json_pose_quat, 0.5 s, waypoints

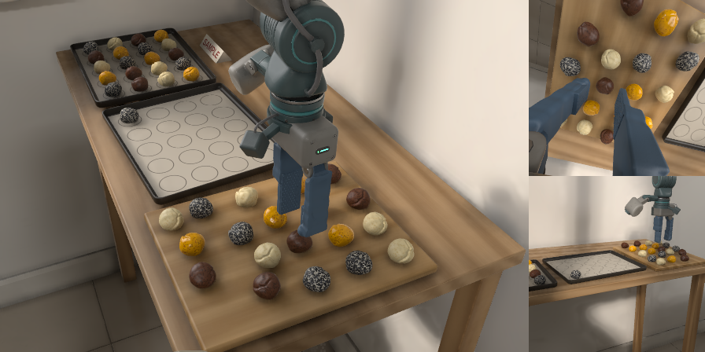R 632 -65 72, -1 1 -100, -7 100 1, 43. Camera 353 -584 555, 34 73 -59, 91 -42 0
{"arm": {"position": [0.632, -0.065, 0.072], "rotation": [0.006, 0.037, -0.999, -0.003], "gripper": 0.043}}

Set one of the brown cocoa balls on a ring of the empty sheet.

{"arm": {"position": [0.632, -0.068, 0.032], "rotation": [0.005, 0.037, -0.999, 0.000]}}
